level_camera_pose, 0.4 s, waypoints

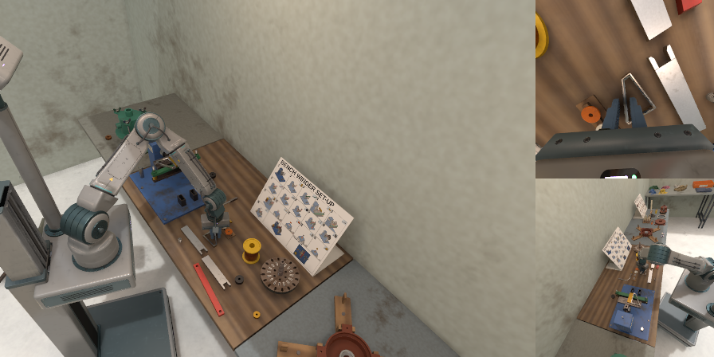R -117 1199 910, 0 100 0, -98 0 -22, 17. Base. Camera 2033, 6 68 73, 100 -9 0
R471800477500600500402500478017 B500500500

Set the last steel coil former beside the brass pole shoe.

R471800478500600500402500478000
